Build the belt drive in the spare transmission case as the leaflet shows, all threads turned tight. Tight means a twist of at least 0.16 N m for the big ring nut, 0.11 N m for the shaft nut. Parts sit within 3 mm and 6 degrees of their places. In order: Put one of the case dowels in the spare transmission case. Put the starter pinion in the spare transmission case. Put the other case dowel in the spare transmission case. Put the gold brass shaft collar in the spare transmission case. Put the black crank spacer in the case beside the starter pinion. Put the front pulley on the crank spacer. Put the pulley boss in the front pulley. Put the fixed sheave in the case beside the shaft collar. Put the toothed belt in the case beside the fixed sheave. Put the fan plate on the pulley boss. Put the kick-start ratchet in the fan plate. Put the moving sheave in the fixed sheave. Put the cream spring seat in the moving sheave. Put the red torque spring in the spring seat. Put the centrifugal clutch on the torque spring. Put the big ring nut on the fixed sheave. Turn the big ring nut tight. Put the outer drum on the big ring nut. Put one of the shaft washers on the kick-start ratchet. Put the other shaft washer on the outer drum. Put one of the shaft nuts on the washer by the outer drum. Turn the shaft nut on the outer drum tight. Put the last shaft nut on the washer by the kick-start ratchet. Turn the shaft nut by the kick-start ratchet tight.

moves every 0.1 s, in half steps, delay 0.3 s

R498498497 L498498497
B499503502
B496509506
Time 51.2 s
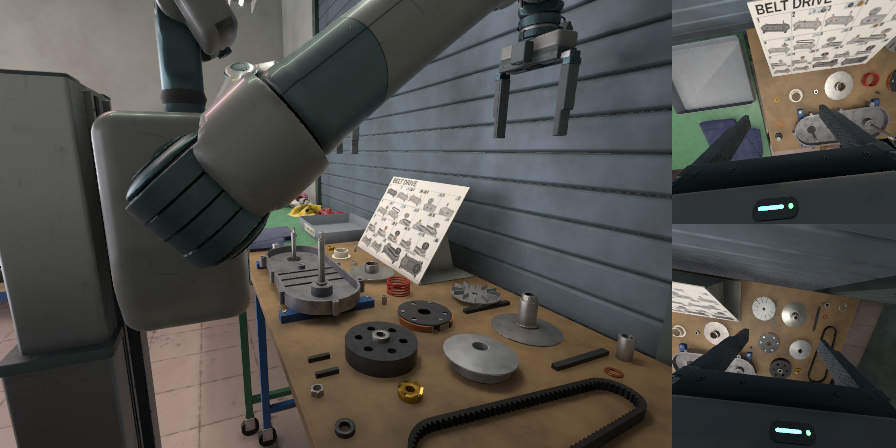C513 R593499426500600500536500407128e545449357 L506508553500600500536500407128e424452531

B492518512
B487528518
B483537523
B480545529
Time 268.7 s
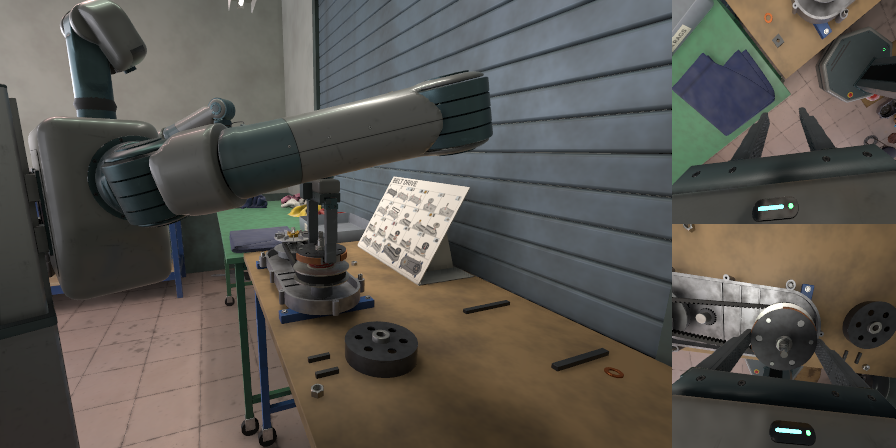C513 R489564442500600500536500407115e537493370 L401538554500600500483500401056e324505561

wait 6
R501502497500500500510
R501502497500500500508
hold
R498502497
hold
hold
hold
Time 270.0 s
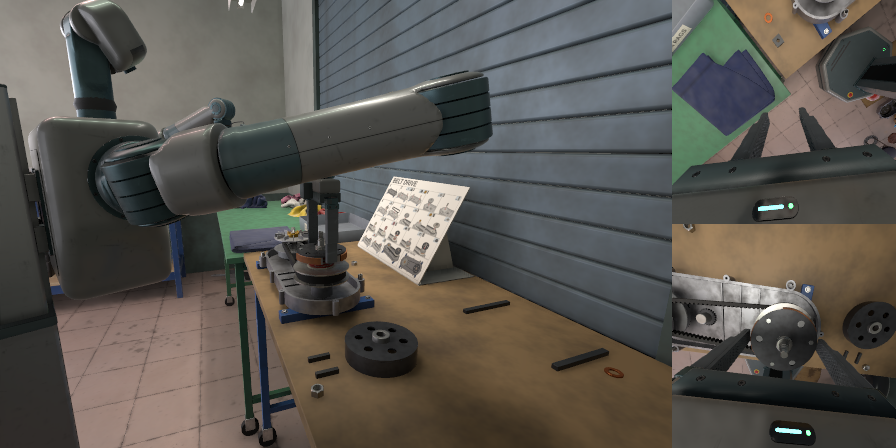C513 R489564442500600500536500407123e538493370 L401538554500600500483500401056e324505561

hold
R500496496
R501474497
R501444497
R501410497502502499500
R506390494502502499495e485442498
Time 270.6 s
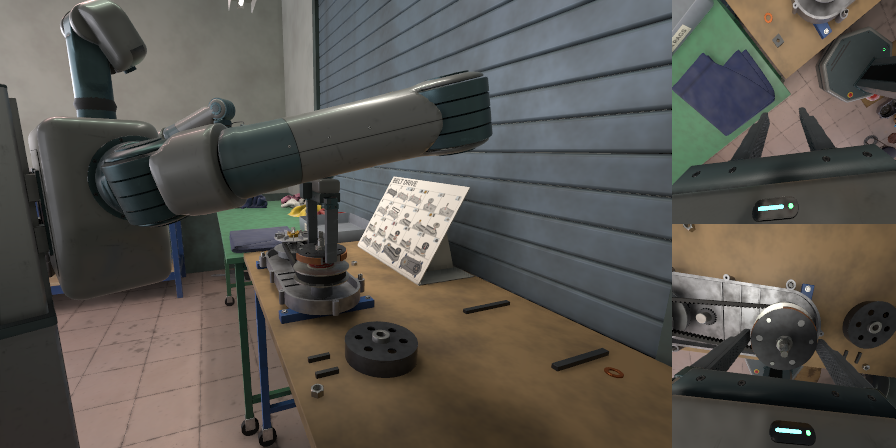C513 R489564442500600499536500407123e537493370 L401538554500600500483500401056e324505561

R536404478501506497500e486454473
R571436459500510493494
R601478443499514491500
R617506435500518488494
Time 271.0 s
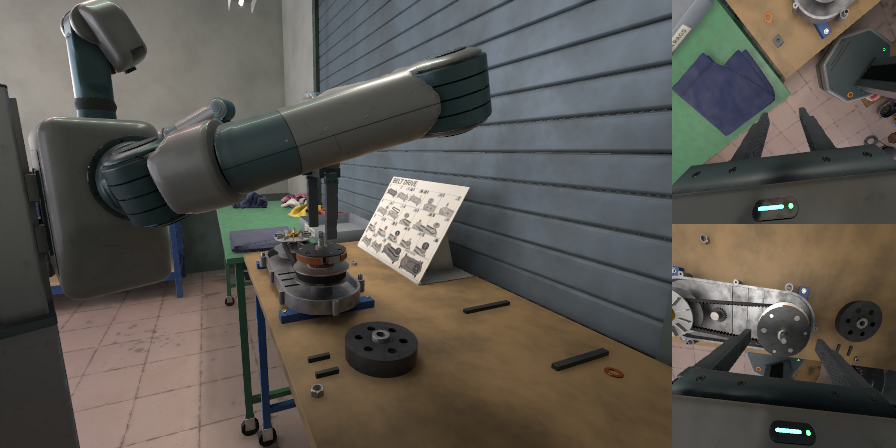C513 R490551442500600500535500406120e536486368 L401538554500600500483500401056e324505561

R624522431499518487500e498538424
R624528431499518487495e495536426
R624530431499518487500
R624530431499518487495
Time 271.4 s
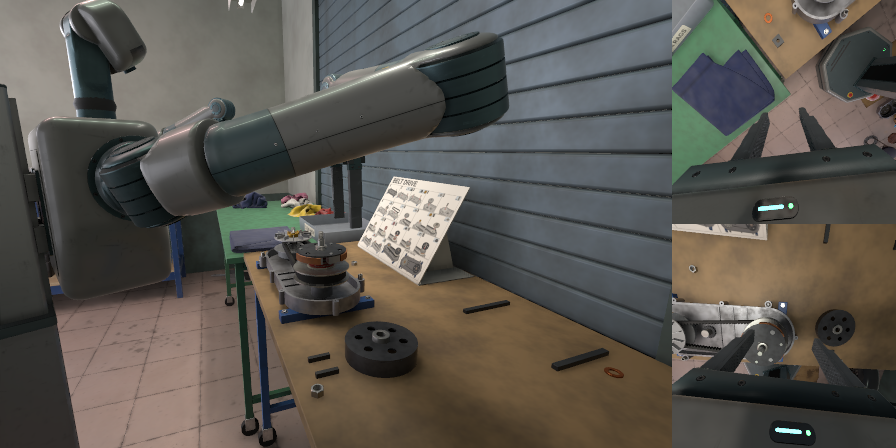C513 R507544433505600500527499404108e535486354 L401538554500600500483500401056e324505561

R627530432501518486500
R626530430501518486495
R626530430500520484500e489528460
R626530430498520485495e490522464
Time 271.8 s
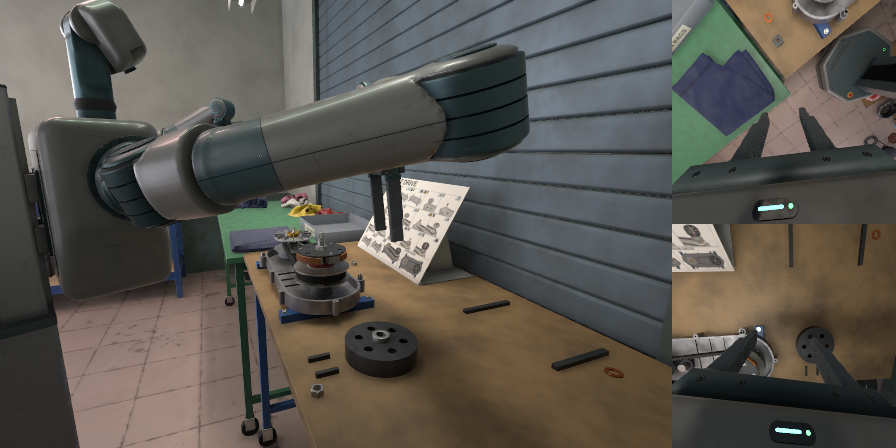C513 R528549421512599499516497401098e533494338 L401538554500600500483500401056e324505561

R627528432498518485500
R627528432501518486495
R627530432501518486500
R626530430501518486494
